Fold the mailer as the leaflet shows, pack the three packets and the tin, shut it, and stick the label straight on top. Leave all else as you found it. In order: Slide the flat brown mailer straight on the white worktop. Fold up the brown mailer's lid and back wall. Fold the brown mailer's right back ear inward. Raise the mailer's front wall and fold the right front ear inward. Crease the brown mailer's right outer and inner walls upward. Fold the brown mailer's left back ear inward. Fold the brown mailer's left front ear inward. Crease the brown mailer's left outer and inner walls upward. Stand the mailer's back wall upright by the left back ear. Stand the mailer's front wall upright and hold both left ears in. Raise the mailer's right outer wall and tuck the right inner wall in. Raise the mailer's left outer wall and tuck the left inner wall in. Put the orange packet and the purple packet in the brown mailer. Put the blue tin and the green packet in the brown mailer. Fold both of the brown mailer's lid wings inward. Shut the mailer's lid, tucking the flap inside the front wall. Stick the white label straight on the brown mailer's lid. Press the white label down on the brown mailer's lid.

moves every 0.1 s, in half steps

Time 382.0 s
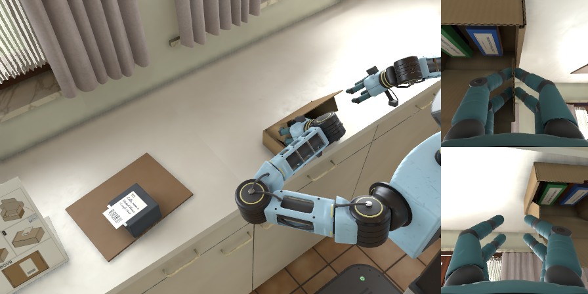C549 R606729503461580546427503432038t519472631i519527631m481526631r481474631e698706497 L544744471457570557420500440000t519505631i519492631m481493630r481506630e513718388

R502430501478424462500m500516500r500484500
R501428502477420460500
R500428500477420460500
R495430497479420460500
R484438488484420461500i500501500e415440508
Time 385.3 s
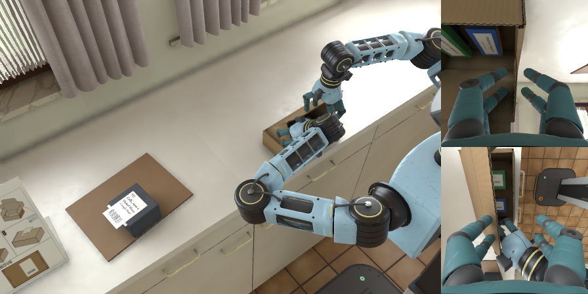C549 R568719467496600506560507420069t519457631i519542631m481542631r481457631e643676485 L544744471457570557420500440025t519521630i519480631m481480631r481520630e513718388

hold
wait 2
L503496497
L511482485
Rr500501501 L522466472e501502504
L535448458e503506510
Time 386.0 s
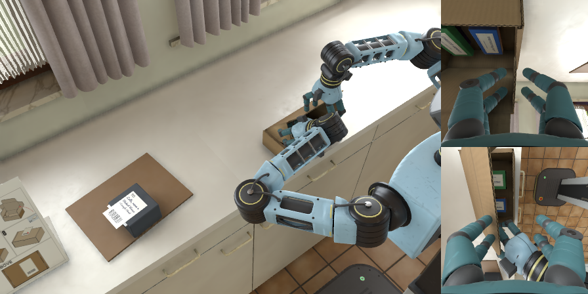C549 R568719467496600506560507420069t519457631i519542631m481542631r481457631e643676485 L545741468457570557420500440024t519520631i519480631m481480631r481520631e513717388

L536440447e508512514
L510448442496500499500
R505504497 L476464438493500496500
R514520482 L448476437490500492500
R524540467r500502499 L434484445485500489500
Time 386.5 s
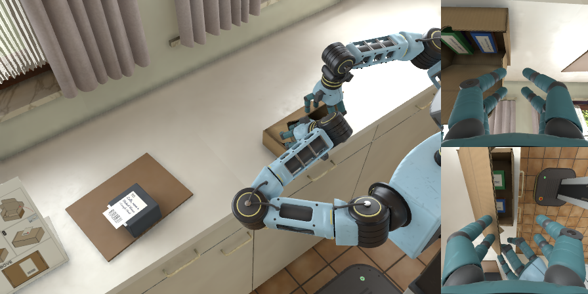C549 R569721466496600506560507420069t519457631i519542631m481542631r481457632e644677486 L543733456460573555420500440024t519520631i519480631m481480631r481520631e511718383

R534556456 L415494483470498479500
R537564453 L400504528454498466500
R536570457 L406510574453500454500
R532576463 L423514603460504450500
R529578468 L447516621475506451500
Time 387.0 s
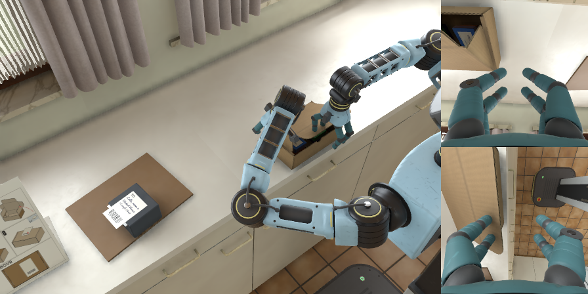C549 R575734458496600506560508420069t519457631i519542631m481542631r481457631e646680489 L526734466483593531420505440024t519520631i519480631m481480631r481520631e511716382

R527580470 L464518633488504454500
R524578473 L482522637495504458500
R521576476t500501501 L498528637499502463500
R516570483 L525540628500502477500
R513560486r500501501 L552550619
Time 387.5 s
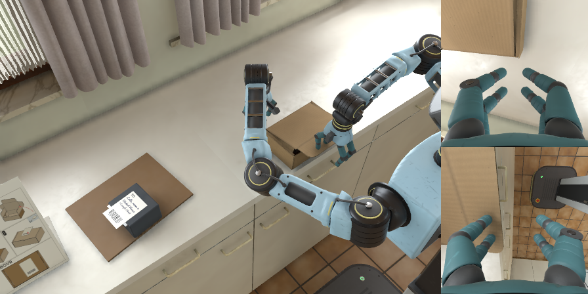C549 R579750453496600506560507420069t519457632i519542631m481542631r481458631e645685491 L524740492510596526422523442024t519520631i519480631m481480631r481520631e521714405

R508542492 L570558612
Rr500499500 L574558603
L556542574
L533524541
Rt500502499
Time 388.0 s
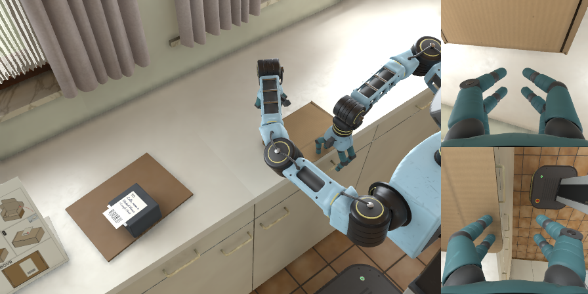C549 R580754453496600506560507420069t519457632i519542631m481542631r481457631e645688491 L535749509510596526422524442024t519520631i519480631m481480631r481520631e535713419

hold
hold
L503498497
hold
Rt500499500
hold
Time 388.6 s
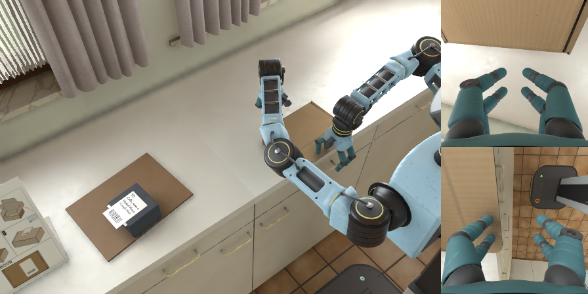C549 R580754452496600506560507420067t519459631i519542631m481542631r481457631e645688491 L535749509509596527422524442024t519520631i519480631m481480631r481520631e535713419

L503512497t500512500i500488500m500488500r500512500
L505534497t500515500i500485500m500485500r500515500
R501506498 L509554494500502500500
R503518497 L511566493
R503528497500502500500 L513558488
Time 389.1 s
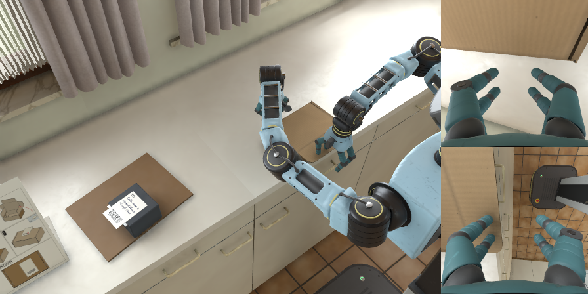C549 R580755452496600506560507420068t519458631i519542631m481542631r481457631e645688491 L536757509509596527422524442052t519535631i519466631m481466631r481533631e534717418

R501534498t500499500 L516538481
R500536500 L517518479
R497536505t500499501
R494538508r500501501
R493540512
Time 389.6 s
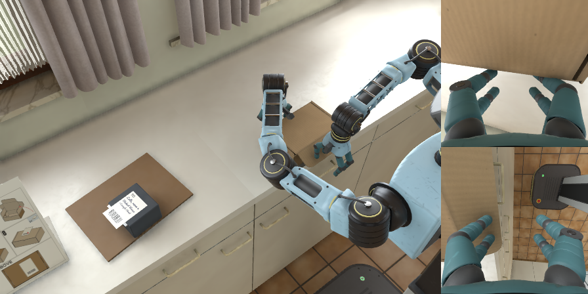C549 R579761453495600506559508420069t519457631i519542631m481542631r481457631e643691491 L538761506509596527422524443054t519535631i519465631m481465631r481534631e532721416

R494534510
hold
R502498499
R506470492t500499500r500499500
R509444487e510470497
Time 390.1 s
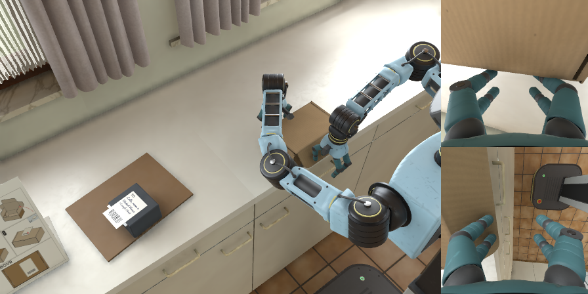C549 R579763454496600506559508420067t519459632i519542631m481542631r481459632e643692492 L538762506510596527421524443054t518535631i519465631m481465631r481534631e532721416

R511428487r500498499
R510420489t500498499r500498499
R508418492
R505418495
R503418497
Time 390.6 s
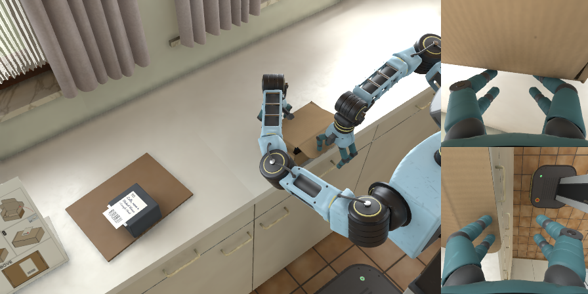C549 R580748452495600506559507420069t519457631i519542631m481542631r481457631e646685491 L538762506510596527422524443054t519535631i519465631m481465631r481534631e532721416

R501432498t500501500
R501456498
hold
hold
hold
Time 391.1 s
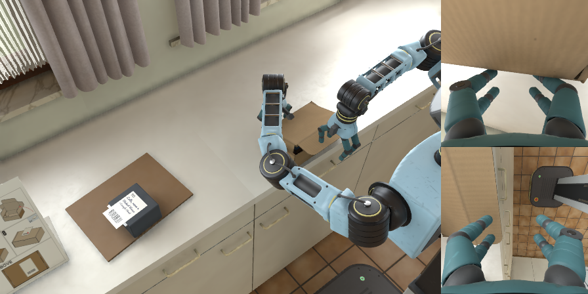C549 R580739452496600506559507420068t519458631i519542631m481542631r481457631e647681490 L538762506510596527422524443054t519535631i519465631m481465631r481534631e532721416

Lt500499499
R503500497
R512510484498500499500
R522522472495500497500
R524534467
R522542472 Lt500501501
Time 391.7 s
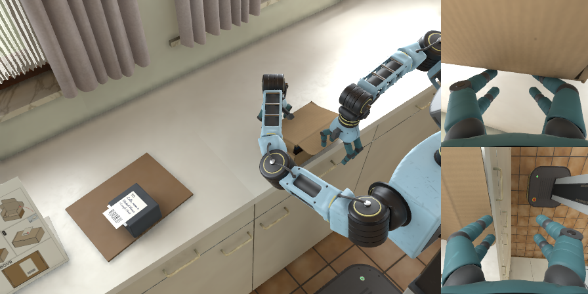C549 R582742449497600504559505420068t519458631i519542631m481542631r481457631e646682490 L538762506510596527422524443053t519534630i519465631m481465631r481534631e532721416

R514546482498500499500
R507548494
R497544505
R491538515
R485532521
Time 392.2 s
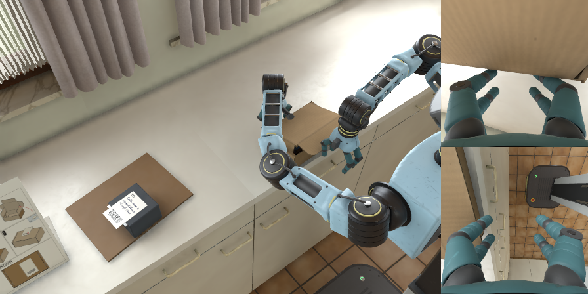C549 R583751448498600503559504420068t519458631i519542631m481542631r481458631e645686491 L538762506510596527422524443054t519536631i519465631m481465631r481534631e532721416

R482528525
R478524528r500497501
R477522531t500497501 Lt500499500
R476516533t500495501r500494501
R474512536r500493500
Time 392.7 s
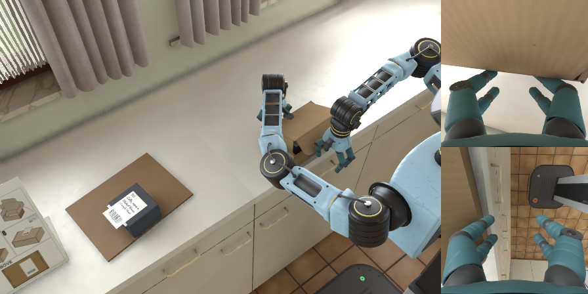C549 R579757453498600503559504420066t519460632i519542631m481542631r481461632e644689491 L538762506510596527421524443054t518536631i519465631m481465631r481534631e532721416

R474508536t500495500r500493500
R479500530t500495499 Lt501499500
R499482504r500494499
R521464476
R534444456
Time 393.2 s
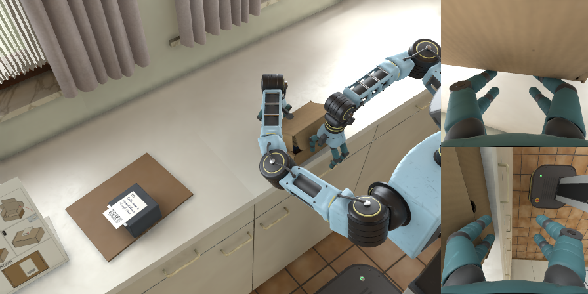C549 R576756456498600503559504420070t519456631i519542631m481542631r481456631e644690492 L538762506510596527421524443054t519535631i519465631m481465631r481534631e532721416

R535430454
R528418464t500500499
R517414479t500501500i500498500m500498500r500500499
R501420502t500507500i500491500m500491500r500510500
R483432523t500502501i500501500m500501501r500503501
